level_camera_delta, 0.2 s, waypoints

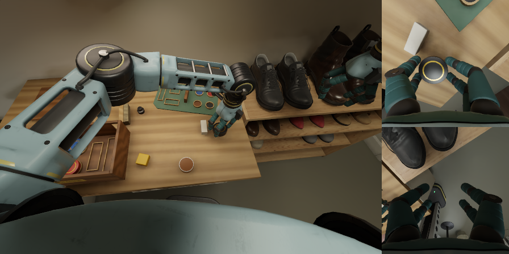R 450 352 319, 0 100 0, 92 0 -40, 57, tips 19 -37 130, 19 36 131, -19 36 131, -19 -36 131. L 128 499 303, 0 100 0, 80 0 60, 44, tips 18 7 130, 19 -53 132, -19 -55 130, -19 8 131. Base. Camera 1347, 0 87 50, 100 0 0

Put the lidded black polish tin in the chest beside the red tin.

R500500500500500500500t500499500i500500500m500500500r500499500 L499490500500499500501t500500500i500500500m500512502r500490496
